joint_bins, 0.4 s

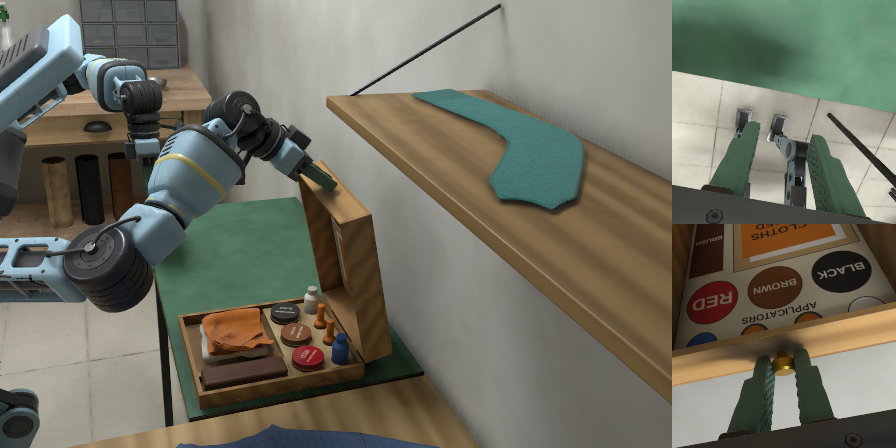R joints 131 37 -65 79 57 -80 -142, 728 -270 352, 80 0 -60, 0 100 0, 18. L joints 151 41 -103 112 -65 79 69, 459 137 185, 1 -18 -98, 1 -98 18, 40. Torso joints 331. Base. Camera 351 -1276 799, 33 83 -44, 94 -34 6

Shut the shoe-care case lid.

127 132 129 136 130 124 131 30 128 128 128 128 128 128 128 92 128 128 128 128
